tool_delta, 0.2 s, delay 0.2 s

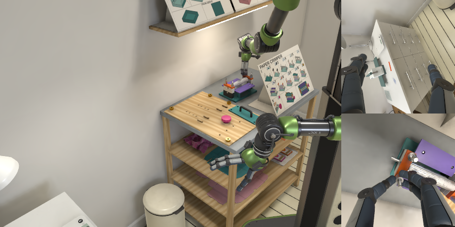R 418 887 1889, -1 100 -3, -36 -4 -93, 7, tips 0 -12 145, 12 10 146, -12 12 146. L 153 798 856, -76 65 -1, 65 76 1, 126, tips 0 75 145, 12 -74 147, -12 -74 147. Base. Camera 996, -3 52 85, 100 6 0

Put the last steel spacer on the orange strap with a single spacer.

R500501485500500500512t500493500i500508500m500507500 L500500500500500500500i500500500m500500500 B500500500
